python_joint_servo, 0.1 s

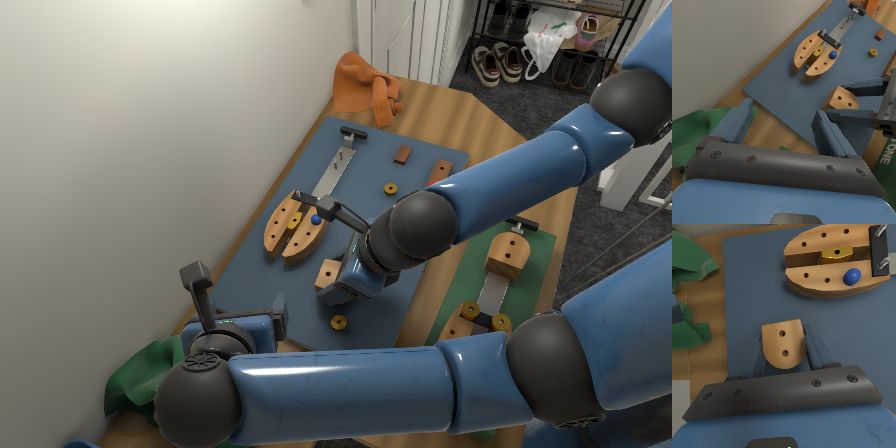R joints -54 23 71 -24 -74 -129, 493 194 48, 53 4 -85, 9 -100 0, 53. L joints 29 19 83 46 -99 99, 567 309 110, 34 -62 -71, -87 -49 0, 84. Torso joints 803. Base. Camera 320 488 672, 28 -51 -82, -91 -40 -6
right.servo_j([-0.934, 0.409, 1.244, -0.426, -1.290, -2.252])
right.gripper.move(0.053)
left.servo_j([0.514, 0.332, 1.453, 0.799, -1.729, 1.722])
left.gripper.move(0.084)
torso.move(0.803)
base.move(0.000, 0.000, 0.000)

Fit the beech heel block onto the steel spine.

right.servo_j([-0.930, 0.450, 1.249, -0.457, -1.423, -2.092])
right.gripper.move(0.048)
left.servo_j([0.515, 0.333, 1.451, 0.799, -1.729, 1.721])
